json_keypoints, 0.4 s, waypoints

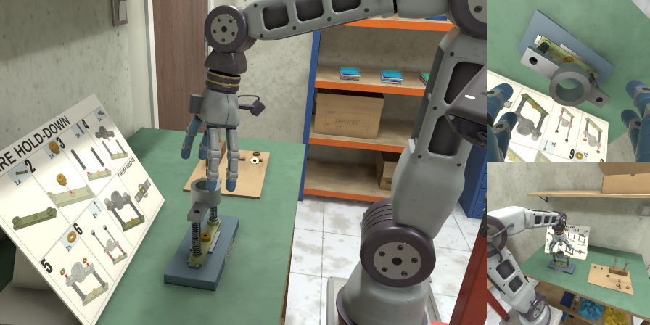R 678 -6 190, 15 11 -98, -58 81 0, 124, tips 18 -69 147, 18 71 147, -18 70 147, -18 -71 147. Base. Camera 491 690 533, 15 -90 -42, -98 -18 3
{"arm": {"points": [660.5, -18.5, 307.8, 720.1, -64.6, 189.8, 636.3, 52.9, 189.8], "thumb": [18.4, -69.1, 146.9], "index": [18.4, 71.2, 147.1], "middle": [-18.4, 70.0, 146.9], "ring": [-18.4, -70.7, 147.0]}, "base": [0.0, 0.0, 0.000]}

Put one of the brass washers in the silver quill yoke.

{"arm": {"points": [643.4, -60.4, 308.1, 682.7, -113.1, 191.8, 650.0, -0.6, 188.8], "thumb": [18.4, -56.5, 146.8], "index": [18.4, 54.7, 147.2], "middle": [-18.4, 53.2, 146.9], "ring": [-18.4, -53.6, 147.1]}}
